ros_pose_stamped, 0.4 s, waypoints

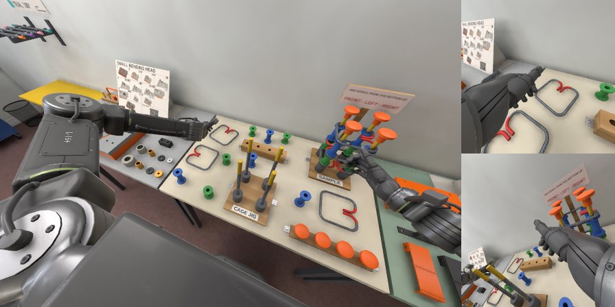R 476 -169 276, 9 96 -27, 100 -9 -1, 0, tips 54 81 67, 19 67 88, 4 70 93, -11 66 89, -27 58 76. L 587 316 132, 42 -37 -83, -63 -77 2, 0, tips 54 -81 67, 19 -67 89, 4 -71 93, -11 -66 88, -27 -58 76. Base. Camera 123 30 643, 58 25 -78, 40 -92 0
right_pose: {position: {x: 0.4763, y: -0.1687, z: 0.2761}, orientation: {x: -0.589, y: -0.535, z: -0.446, w: 0.410}}
right_gripper: {position: 0.0000}
right_thumb: {thumb_x: 0.0541, thumb_y: 0.0807, thumb_z: 0.0668}
right_index: {index_x: 0.0193, index_y: 0.0673, index_z: 0.0881}
right_middle: {middle_x: 0.0041, middle_y: 0.0703, middle_z: 0.0934}
right_ring: {ring_x: -0.0109, ring_y: 0.0657, ring_z: 0.0889}
right_little: {little_x: -0.0269, little_y: 0.0579, little_z: 0.0762}
left_pose: {position: {x: 0.5869, y: 0.3162, z: 0.1318}, orientation: {x: 0.902, y: -0.319, z: 0.270, w: 0.107}}
left_gripper: {position: 0.0000}
left_thumb: {thumb_x: 0.0542, thumb_y: -0.0806, thumb_z: 0.0668}
left_index: {index_x: 0.0190, index_y: -0.0671, index_z: 0.0885}
left_middle: {middle_x: 0.0040, middle_y: -0.0707, middle_z: 0.0931}
left_ring: {ring_x: -0.0115, ring_y: -0.0660, ring_z: 0.0884}
left_little: {little_x: -0.0268, little_y: -0.0578, little_z: 0.0764}
base: {forward: 0.0000, left: 0.0000, turn_left: 0.000}

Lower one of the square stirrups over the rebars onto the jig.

right_pose: {position: {x: 0.4633, y: -0.1801, z: 0.2607}, orientation: {x: -0.610, y: -0.553, z: -0.419, w: 0.382}}
right_thumb: {thumb_x: 0.0535, thumb_y: 0.0806, thumb_z: 0.0670}
right_index: {index_x: 0.0192, index_y: 0.0677, index_z: 0.0882}
right_middle: {middle_x: 0.0040, middle_y: 0.0704, middle_z: 0.0931}
right_ring: {ring_x: -0.0112, ring_y: 0.0654, ring_z: 0.0890}
right_little: {little_x: -0.0266, little_y: 0.0572, little_z: 0.0763}
left_pose: {position: {x: 0.6094, y: 0.2948, z: 0.0770}, orientation: {x: 0.962, y: -0.226, z: 0.149, w: 0.045}}
left_thumb: {thumb_x: 0.0536, thumb_y: -0.0810, thumb_z: 0.0662}
left_index: {index_x: 0.0190, index_y: -0.0672, index_z: 0.0886}
left_ring: {ring_x: -0.0112, ring_y: -0.0654, ring_z: 0.0885}
left_little: {little_x: -0.0268, little_y: -0.0579, little_z: 0.0765}
